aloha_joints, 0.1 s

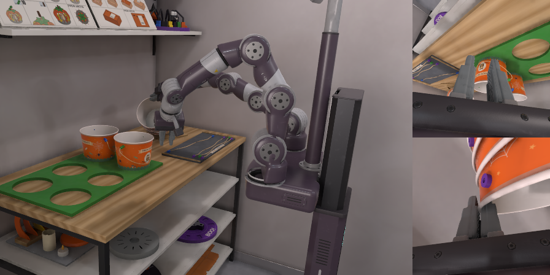R joints 9 65 -6 47 -47 15 -16, 810 -350 245, 84 -32 -44, -23 51 -83, 8. L joints 20 -6 25 108 39 49 -98, 419 207 229, 31 -39 -87, 79 62 1, 22. Torso joints 683. Base. Camera -197 1320 628, 37 -88 -29, -91 -40 6
[0.352, -0.097, 0.441, 1.887, 0.684, 0.854, -1.706, 0.23, 0.157, 1.134, -0.106, 0.822, -0.821, 0.259, -0.272, 0.09, 0.683, 0.000, 0.000, 0.000]

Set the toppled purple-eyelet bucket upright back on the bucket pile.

[0.352, -0.096, 0.441, 1.887, 0.683, 0.854, -1.706, 0.23, 0.156, 1.120, -0.097, 0.834, -0.841, 0.254, -0.249, 0.08, 0.683, 0.000, 0.000, 0.000]
